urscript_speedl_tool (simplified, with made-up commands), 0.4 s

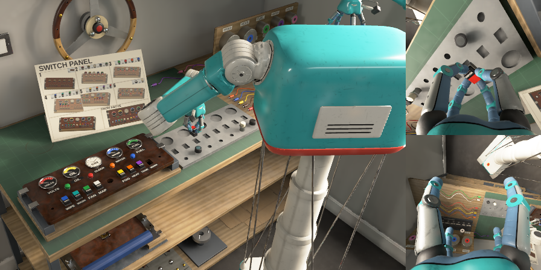R 536 638 1440, 0 100 0, -100 0 -9, 126, tips 0 -73 123, 72 0 123, 0 72 123, -72 0 123. L 23 1021 1341, 0 100 0, -76 0 -65, 13, tips 0 13 123, 20 0 122, 0 -14 122, -17 0 123. Base. Camera 1111, 4 62 79, 100 -6 0

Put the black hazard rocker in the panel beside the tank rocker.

right: speedl(in_tool([0.000, 0.000, 0.000, 0.00, 0.00, 0.00]), a=5)
right: rq_move(0)
right: set_thumb([0.000, 0.000, 0.000])
right: set_index([0.000, 0.000, 0.000])
right: set_middle([0.000, 0.000, 0.000])
right: set_ring([0.000, 0.000, 0.000])
left: speedl(in_tool([0.027, 0.192, -0.066, 0.01, 0.01, 0.00]), a=5)
left: rq_move(255)
left: set_thumb([0.000, 0.000, 0.000])
left: set_index([0.000, 0.000, 0.000])
left: set_middle([0.000, 0.000, 0.000])
left: set_ring([0.000, 0.000, 0.000])
set_base([0.000, 0.000, 0.000])
